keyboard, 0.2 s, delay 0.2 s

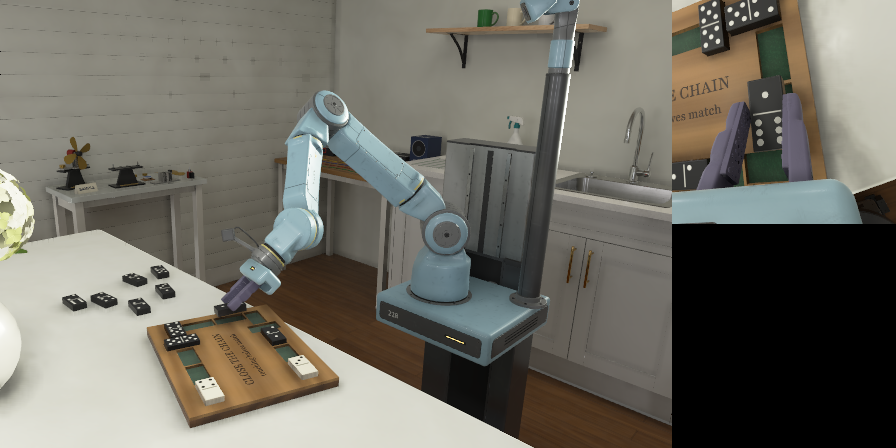R -193 435 978, -66 62 -43, -48 10 87, 27. Base. Camera 488, 1 27 96, 100 -3 0

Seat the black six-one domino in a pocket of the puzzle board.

> d1 f7 x3
